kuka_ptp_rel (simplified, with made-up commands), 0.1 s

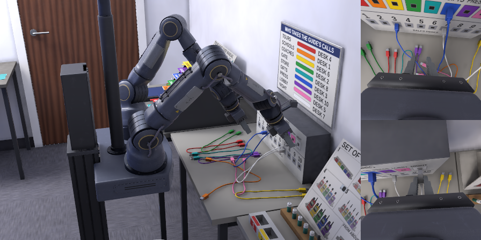R joints -1 41 5 93 -60 27 50, 621 -178 162, 51 0 -86, -1 -100 0, 14. L joints -43 46 -21 107 -56 19 77, 520 24 144, 50 0 -86, 0 -100 0, 28. Torso joints 531. Base. Camera -92 -1559 938, 18 90 -40, 98 -21 -3

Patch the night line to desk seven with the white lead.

R: PTP_REL {A1 0.35, A2 0.66, A3 0.36, A4 -1.17, A5 0.50, A6 0.37, A7 -0.90}
R: GRIP(0.0)
